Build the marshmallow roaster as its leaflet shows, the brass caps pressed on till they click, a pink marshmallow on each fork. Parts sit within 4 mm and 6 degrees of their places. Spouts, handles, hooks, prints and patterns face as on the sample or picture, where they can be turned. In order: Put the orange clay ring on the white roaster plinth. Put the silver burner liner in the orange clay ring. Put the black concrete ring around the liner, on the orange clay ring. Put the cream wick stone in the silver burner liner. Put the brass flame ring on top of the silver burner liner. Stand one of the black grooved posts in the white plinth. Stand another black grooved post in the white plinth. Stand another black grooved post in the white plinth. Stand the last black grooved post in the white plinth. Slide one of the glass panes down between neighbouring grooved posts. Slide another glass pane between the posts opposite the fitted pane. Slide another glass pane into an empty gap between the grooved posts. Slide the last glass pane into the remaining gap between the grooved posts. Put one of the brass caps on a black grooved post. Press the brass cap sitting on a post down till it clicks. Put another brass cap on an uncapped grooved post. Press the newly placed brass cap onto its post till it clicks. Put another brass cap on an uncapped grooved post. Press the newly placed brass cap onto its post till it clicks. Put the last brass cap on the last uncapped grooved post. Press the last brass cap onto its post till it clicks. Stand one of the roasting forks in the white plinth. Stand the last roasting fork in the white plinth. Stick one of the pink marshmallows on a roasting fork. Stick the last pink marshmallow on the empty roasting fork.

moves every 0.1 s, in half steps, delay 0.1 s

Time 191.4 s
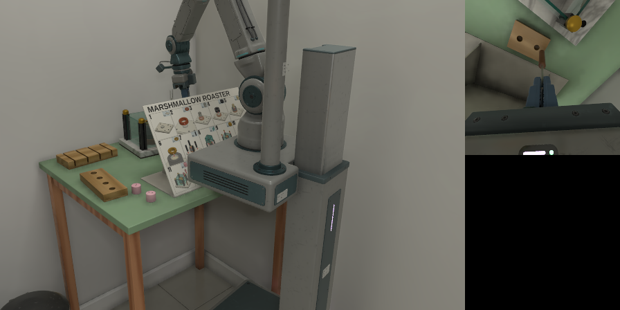C522 R463608634514599497518500598003e492490585

R530484554500464500500
R521488555500462500500
R511494552500462500500
R504498551500462500500
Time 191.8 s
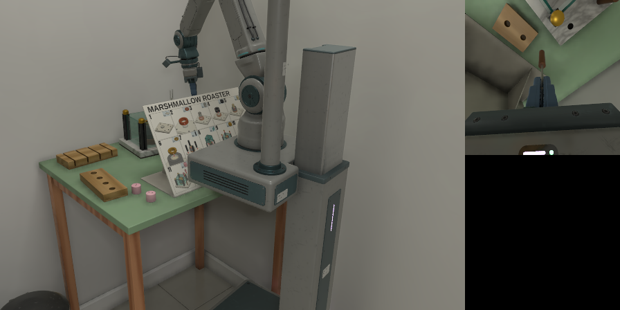C522 R468605647514599501490501599003e495490589

R492500549501462498500
R485502548503462500500
R474504546502462501500
R467506545500464500500
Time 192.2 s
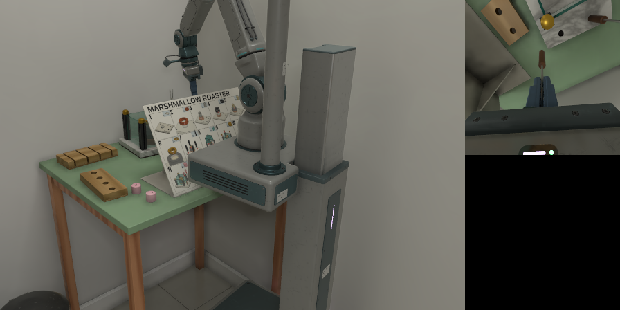C522 R466605655513599505467500594003e494492593

R455510543500464500500
R449516541500464500500
R450522534502468501500
R459526526502476501500
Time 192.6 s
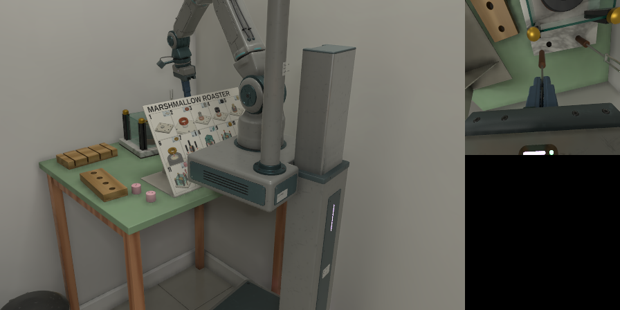C522 R457607664512599507444501583003e491497600

R474528515502486501500
R490526505
R499516502
hold
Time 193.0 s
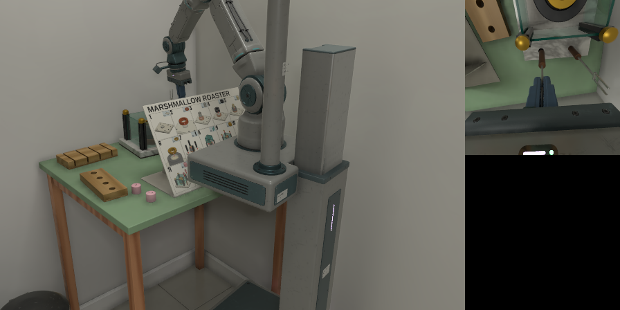C522 R453612666511599509437500578003e487501604

R500500500
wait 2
R501502498
R503506497
R501510496
R500510497
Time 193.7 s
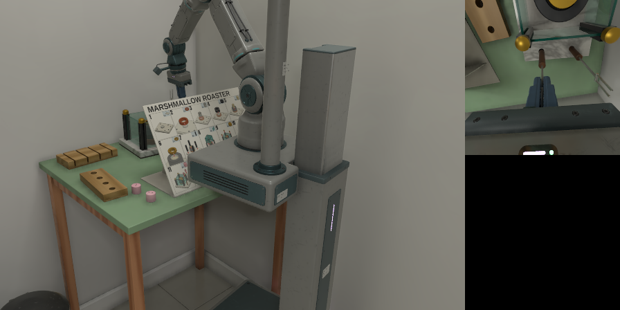C522 R453613666511599509438500578003e487501604

R500510500
R500510500
R500510500
R500510500
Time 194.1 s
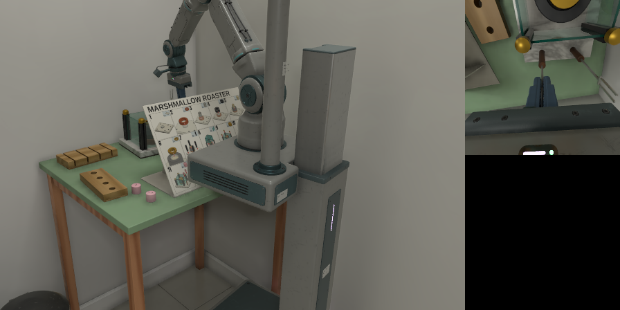C522 R453615666511599509438499578003e486502605

R500510500
R500510500
R500510500
R500510500e490506499
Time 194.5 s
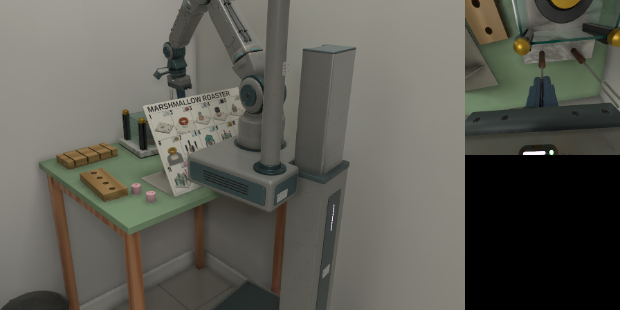C522 R453617666511599509438500578003e485503606

R500508500
R500506500
R501502498500500500512
hold
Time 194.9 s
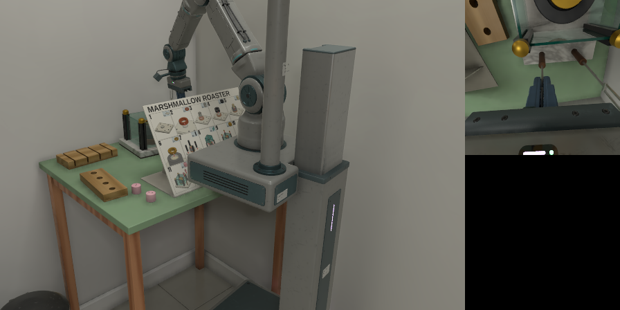C522 R453619666511599509438500578003e484504606

R500500500
hold
hold
hold
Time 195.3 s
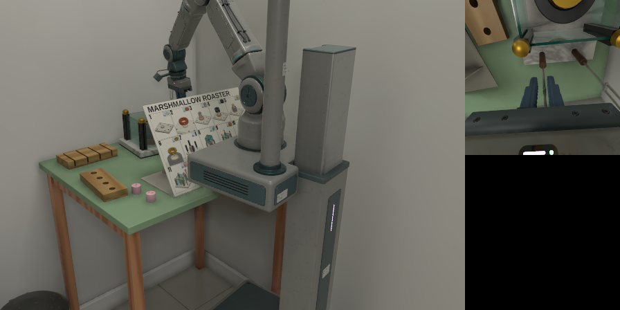C522 R453619666511599509438500578015e484504606

hold
hold
R500484500
R500466500
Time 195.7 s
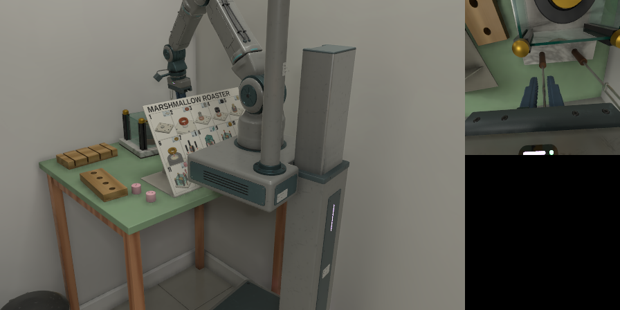C522 R453619666511599509438500578015e484504606

R500440500
R501424498
R501404493
R506396481500502500503
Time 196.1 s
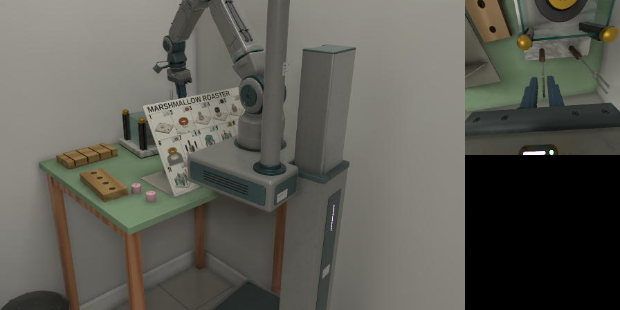C522 R453607666510599509438499578015e489498600

R512406452498508499500
R520424425500512497505
R523442406500514497500
R522454398501516498505
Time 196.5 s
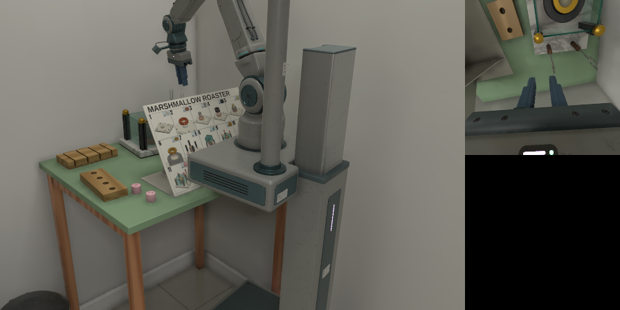C522 R456589655512599509442500581022e498489587

R519464392500518500500
R517470388498518499505
R513476387500518497500
R510482387500518497505
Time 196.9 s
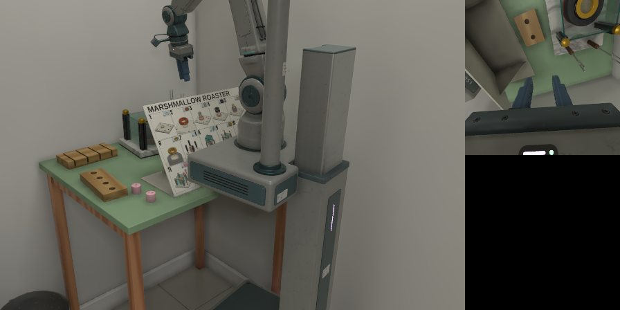C522 R459583636513599508451499587032e506484576

R506486386500518497500
R503488384498518499505
R498492382498518499500
R494496384498518499500
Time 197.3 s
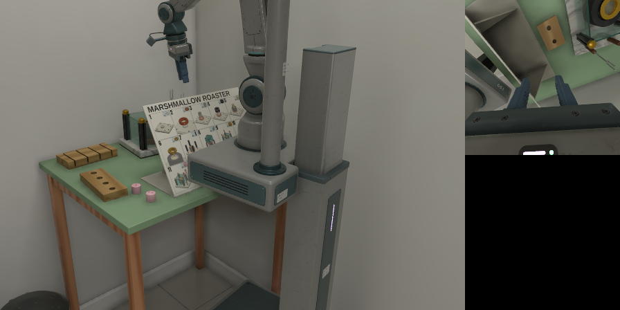C522 R461580614515599507462499592042e516481565

R490504386500518497500
R487512386500520497500
R481520387498518499500
R479528390498518499503
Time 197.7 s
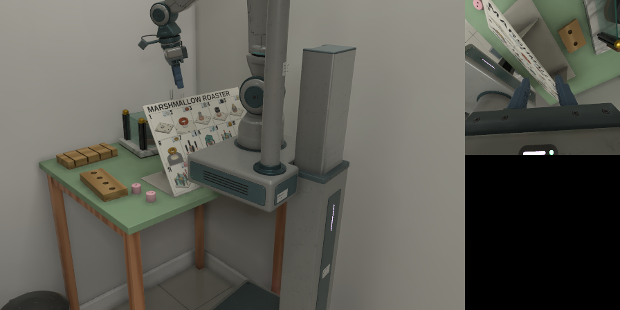C522 R459581588518598505476499597042e521480559

R475540394498518499500
R474548398498516499500
R471558404498516499500
R473564408498514499500
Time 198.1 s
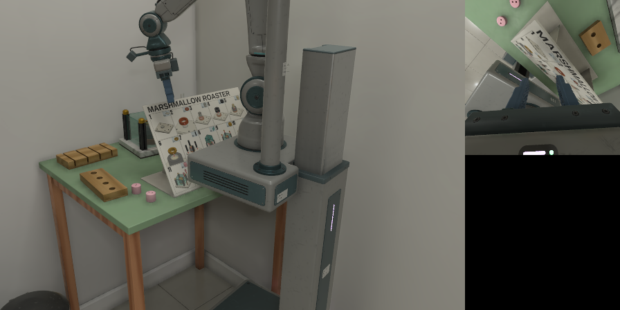C522 R455589567519598503487499599045e513481560

R472574416498514499500
R471580423498512499500
R472586431498512499500
R473592437498510499500
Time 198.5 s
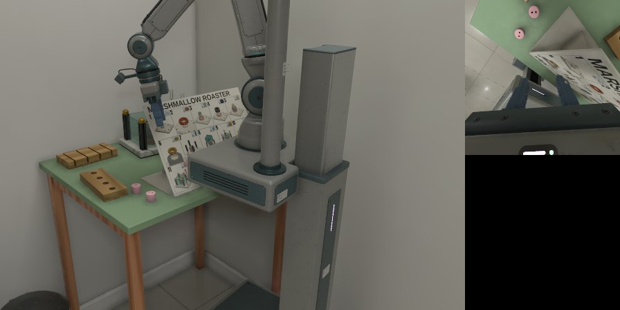C522 R450602552520598501495499600045e500483561

R476598445500510500500
R479602453499508502500
R483606464499506502500
R488606474499504502500
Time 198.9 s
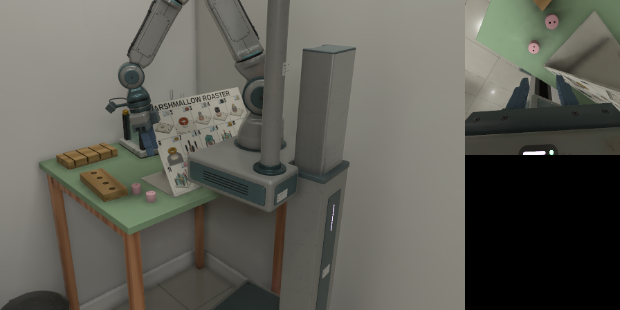C522 R445623540521598499503500600045e475495559

R492596485
R497578492
R498554496
R500536500500500500500
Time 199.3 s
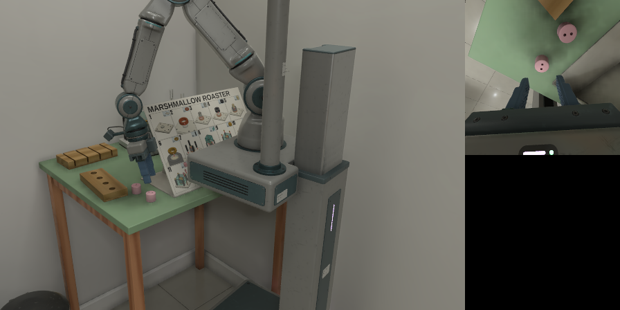C522 R443641537521598499504501600045e462505556

R500518500
hold
hold
hold
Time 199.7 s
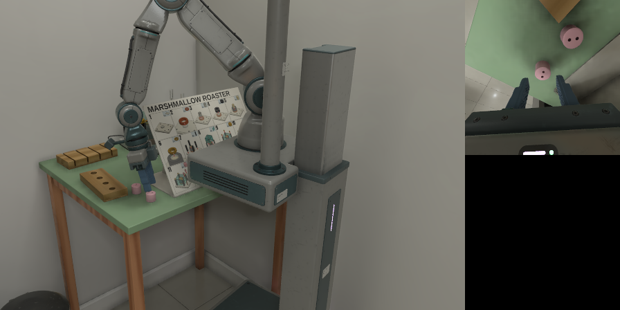C522 R443645537521598499504500600045e460507555

hold
R499518502
R499536504502502501500
R500546503
R499540502
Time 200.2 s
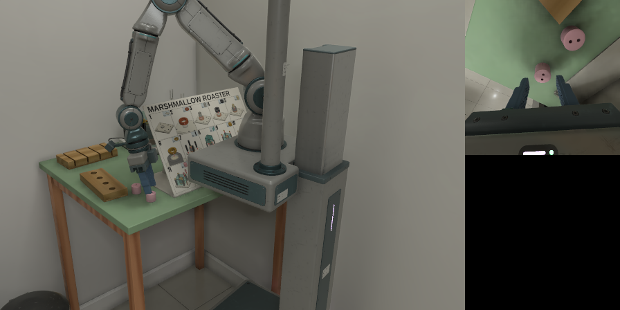C522 R443649537521598499505500600045e456511554

R500530500
R500522500
hold
hold
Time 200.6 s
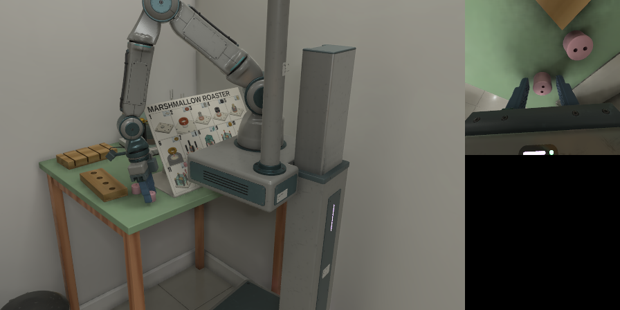C522 R443655537521598499505500600045e453514553

hold
R499500502500500500497
R500500500500500500496
hold
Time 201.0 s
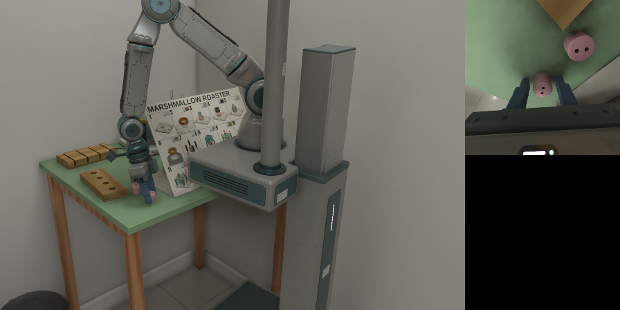C522 R443655537521598499505500600041e453514553

R500500500500500500497
hold
R500500500500500500497
hold
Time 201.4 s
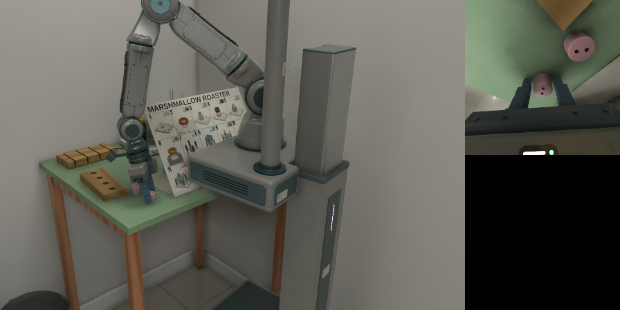C522 R443655537521598499505500600035e453514553

R502498501500500500497
hold
R500500500500500500497
hold
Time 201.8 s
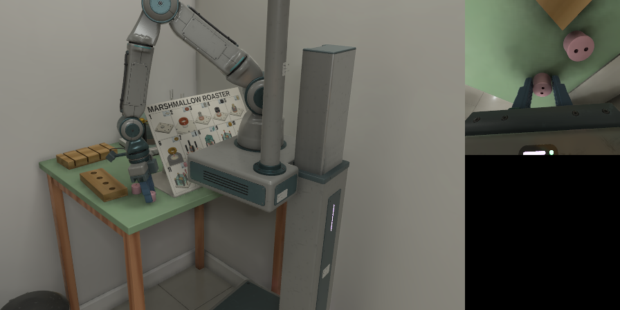C522 R443655537521598499505500600029e453514553

R500500500500500500497
hold
hold
hold
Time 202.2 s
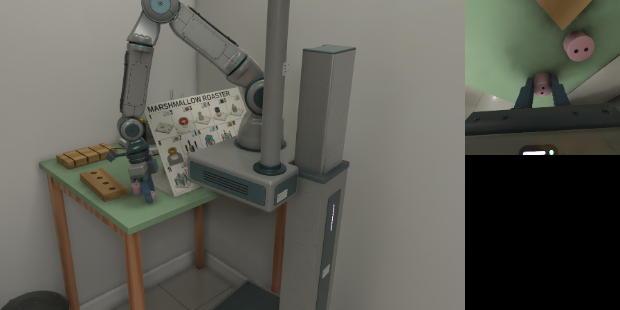C522 R443655537521598499505500600026e453514553

R500500500500500500497
R500500500500500500496
R500500500500500500508
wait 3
R500484500
R500464500
R500438503
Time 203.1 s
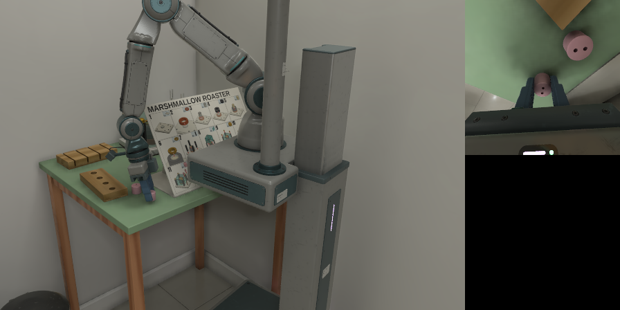C522 R443653537521598499505500600026e453514553

R502418504
R502398510498504499500
R501386514498506499500
R500380521500510500500
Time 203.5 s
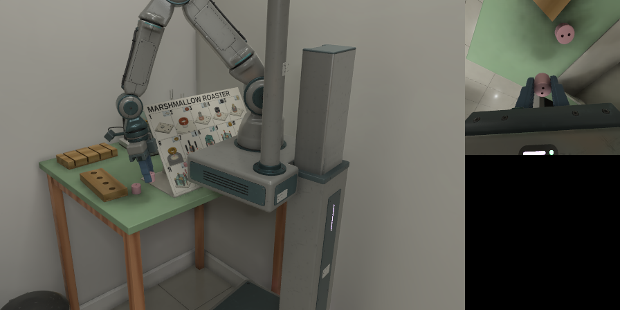C522 R443633539520598498507500600026e469499558

R501380527500510500500
R501382533500514500500
R500386540498516499500
R499390547500520497500
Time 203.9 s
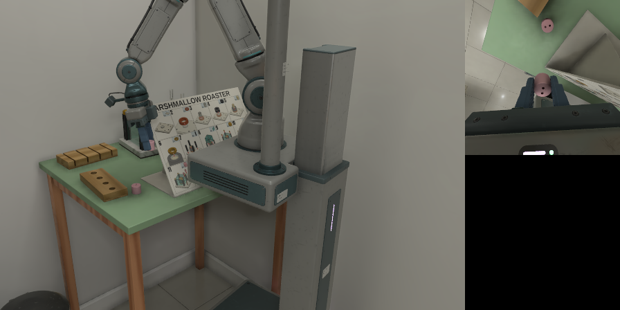C522 R443610545520598497516500599026e489487561

R500392555501524498500
R499400568501530498500
R499408578500534500500
R498426588498536499500
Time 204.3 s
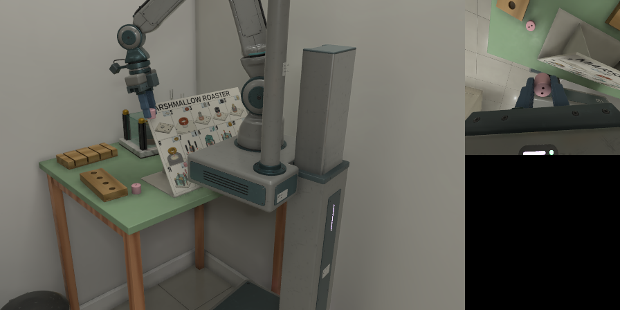C522 R443590558519598493535500594026e504483562

R499444594500540500500
R498468598500542500500
R498488598501542498500
R498500598501542498500
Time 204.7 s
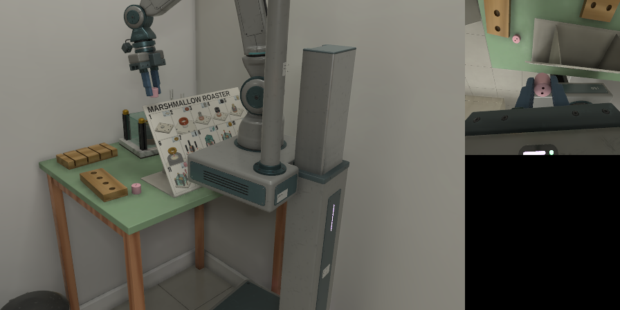C522 R443582574516598488557501582026e508482564

R498502598500542500500
R499502599500542500500
R499504599500542500500
R498504598500542500500
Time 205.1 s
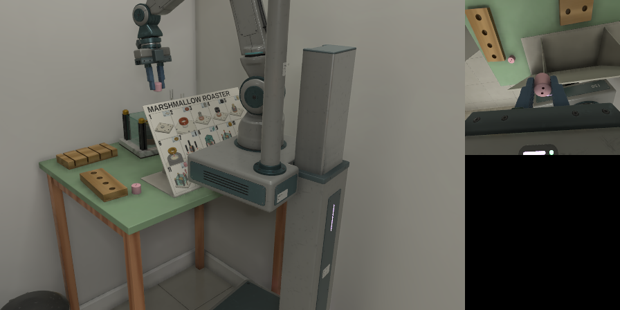C522 R442582596513598483580500560026e503483571

R496504597500542500500
R496504600500542500500
R496508600500542500500
R496508600503542500500
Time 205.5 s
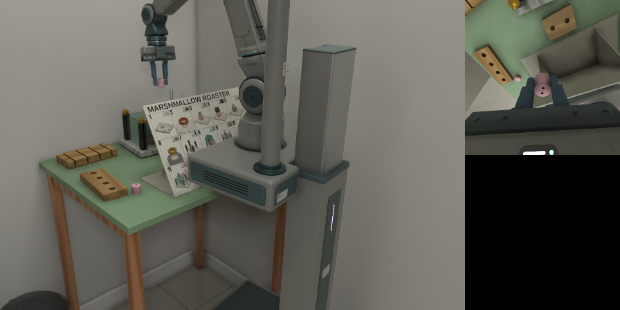C522 R441583615507598479594500534026e498486579

R498508598503542500500
R498508598500542500500
R499510599500542500500
R498512601500542500500
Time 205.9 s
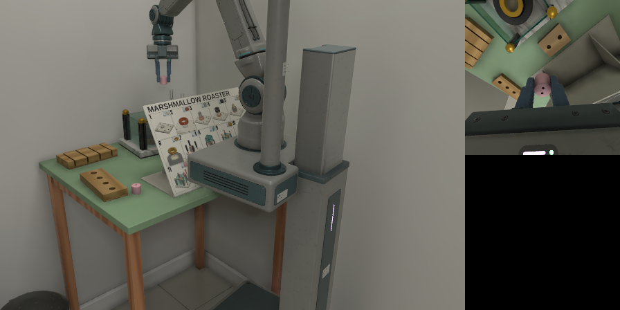C522 R440585635501598478600500505026e492491588

R496512600502542501500
R496514600502542501500
R496516600500542500500
R498518598500542500500
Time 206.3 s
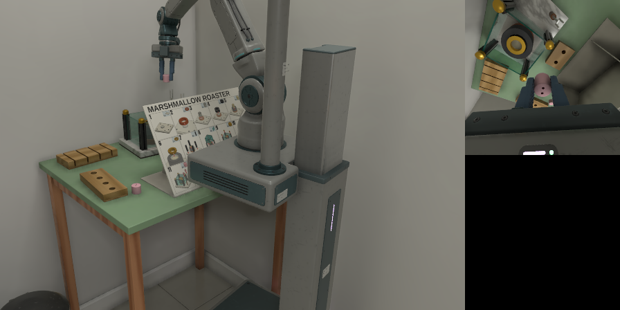C522 R440587655495598479597500476026e487498599

R496520600500542500500
R498524601502542501500
R498530598500540500500
R498538582500536500500
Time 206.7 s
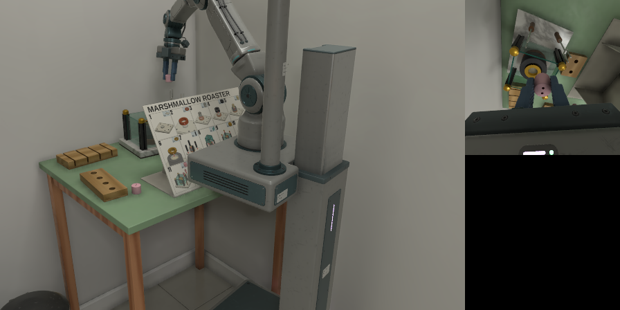C522 R439592675489598481586499449026e482509612

R498542561502526501500
R500538534503514500500
R500530513
R499518502500502500500
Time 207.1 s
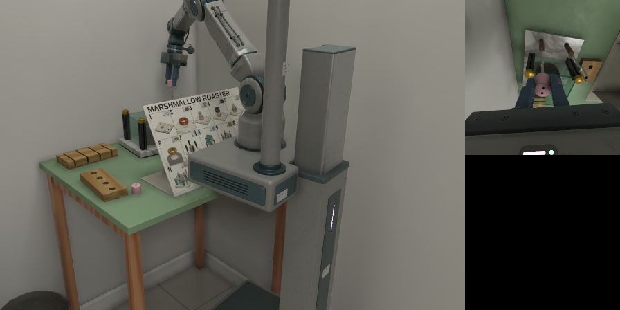C522 R439599684487598483579500439026e481515617

hold
hold
hold
hold
R503500500
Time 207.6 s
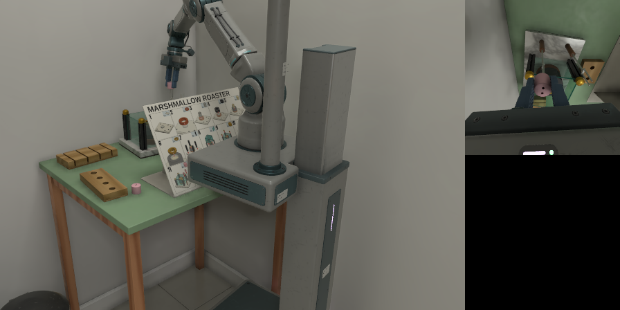C522 R438601684487598483579500438026e480516618

R504500498501500498500
R504500498
R501502498
R501504498
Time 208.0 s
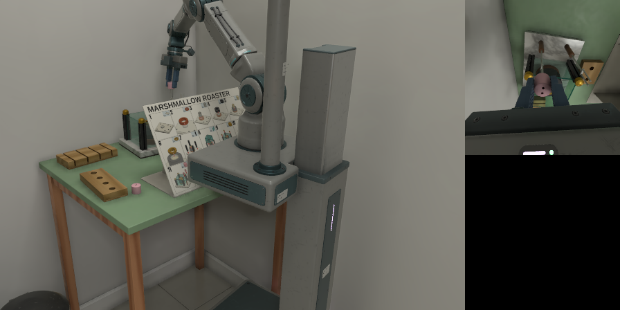C522 R439601683488598483579500438026e480516617

R501508498
R500510500
R500512500
R500512500
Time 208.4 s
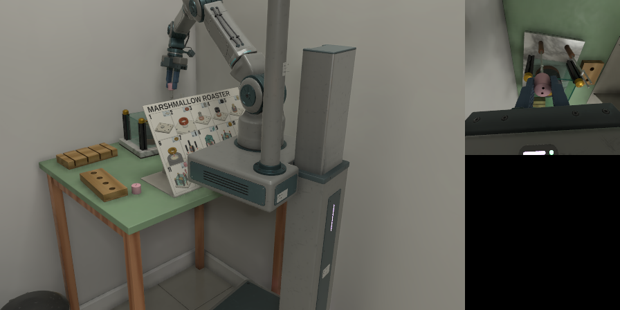C522 R439602683487598483579500438026e480516618

R500514500
R500514500
R500516500
R500516500
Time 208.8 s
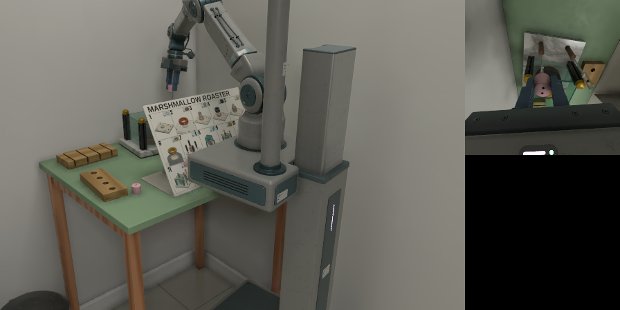C522 R439604683487598483579500438026e480517618

R500518500
R500518500
R501518498
R501516498
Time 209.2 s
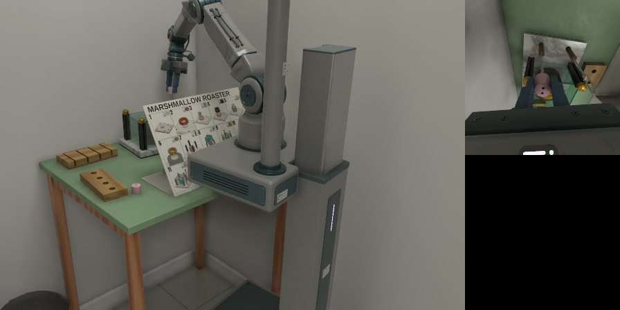C522 R439606683487598483579500438026e480518619

R500516500
R500516500
R500518500
R500518500
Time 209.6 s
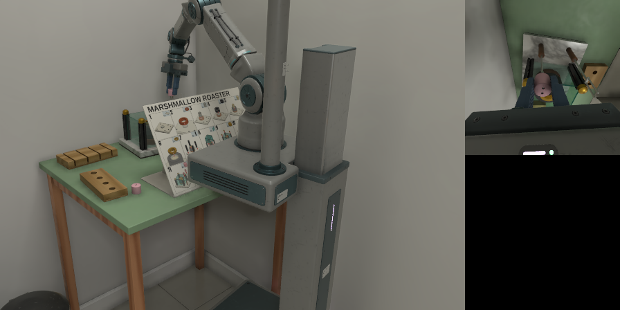C522 R439608683487598483579500438026e479518619

R500518500
R500518500
R500518500
R500514500
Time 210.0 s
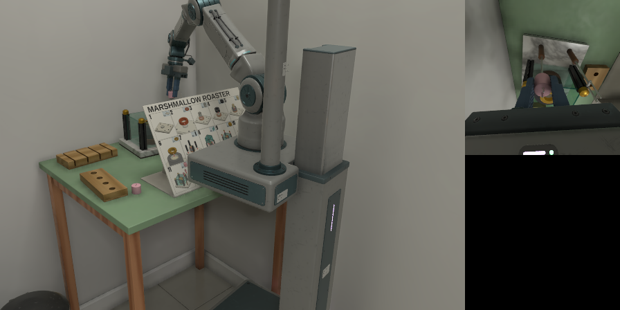C522 R439611683487598483579500438026e479519619

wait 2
R501506498
R501500498500500500515
hold
R500498500
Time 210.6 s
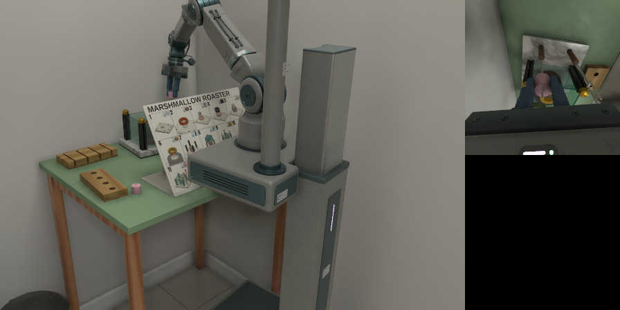C522 R439611683487598483579500438034e479519620

hold
R500496500
R500484500
R497468497
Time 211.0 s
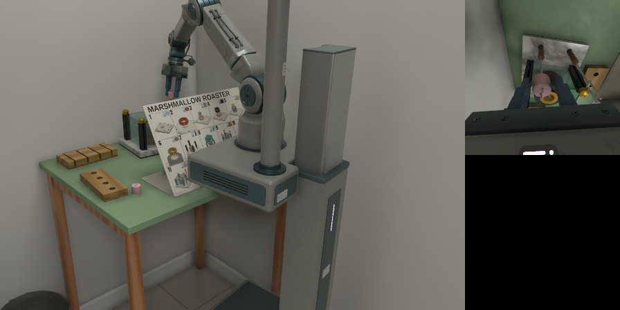C522 R439611683487598483579500438041e479519619

R485454484503500500500
R469454465503500497500
R449464440504500495500
R433478421504502495500
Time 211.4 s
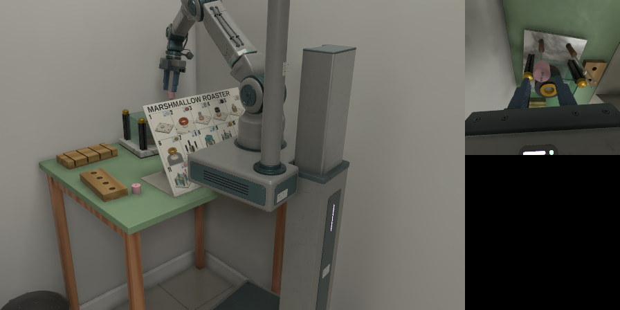C522 R437603680488598485579500438041e479515615

R426486408505502497500
R430488403507502495500
R437490401507502495500
R441492399507502495503
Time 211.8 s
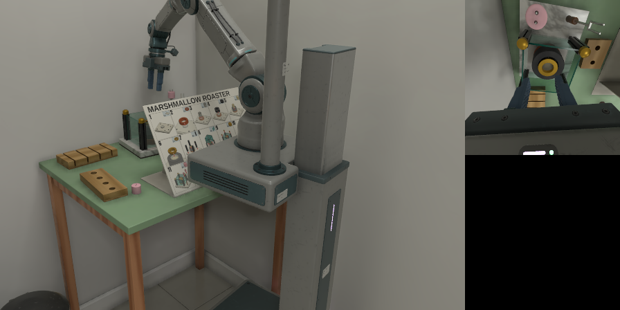C522 R422599661491599489578500437041e473507599

R447492396507502495500
R452494393505502494500
R460494390505502494500
R467494388505502494500
